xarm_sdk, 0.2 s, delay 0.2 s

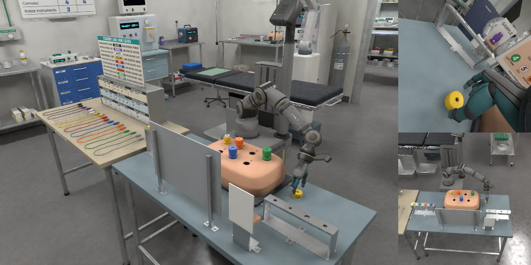R 310 486 39, 0 0 -100, 100 1 0, 36, tips 13 6 105, 13 73 105, 6 36 62. Base. Camera 1272 984 757, -60 -69 -40, -74 67 -4
arm.set_servo_cartesian([309.5, 485.8, 39.3, -180.0, -0.2, 90.3])
arm.set_gripper_position(384)
arm.move_thumb(13.2, 5.5, 104.6)
arm.move_index(12.7, 72.7, 105.2)
arm.move_middle(5.7, 36.4, 61.8)
base.move(0.0, 0.0, 0.0)

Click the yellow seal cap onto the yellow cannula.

arm.set_servo_cartesian([310.3, 485.7, 34.0, -180.0, -0.3, 90.3])
arm.set_gripper_position(365)
arm.move_thumb(13.2, 8.1, 104.6)
arm.move_index(12.7, 70.2, 105.2)
arm.move_middle(5.7, 36.4, 61.9)
base.move(0.0, -0.2, 0.0)
